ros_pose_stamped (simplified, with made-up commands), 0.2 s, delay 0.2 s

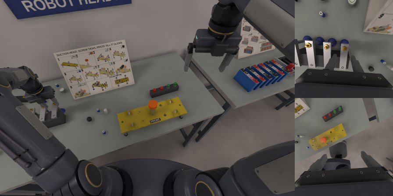R 406 -182 1286, 0 0 -100, 0 -100 0, 110. L 441 544 970, 0 0 -100, 37 -93 0, 46. Base. Head 1 54. Camera 46 3 1595, 59 1 -81, 3 -100 0
right_pose: {position: {x: 0.4061, y: -0.1816, z: 1.2861}, orientation: {x: 1.000, y: 0.000, z: -0.001, w: 0.000}}
right_gripper: {position: 0.1100}
left_pose: {position: {x: 0.4408, y: 0.5435, z: 0.9700}, orientation: {x: -0.982, y: -0.190, z: 0.002, w: 0.002}}
left_gripper: {position: 0.0457}
base: {forward: 0.0000, left: 0.0000, turn_left: 0.000}
head: {pan: 0.026, tilt: 0.938}

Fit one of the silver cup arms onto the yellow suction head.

right_pose: {position: {x: 0.4067, y: -0.1812, z: 1.2860}, orientation: {x: 1.000, y: 0.000, z: 0.000, w: 0.000}}
left_pose: {position: {x: 0.4416, y: 0.5432, z: 0.9388}, orientation: {x: -0.982, y: -0.190, z: -0.001, w: 0.001}}
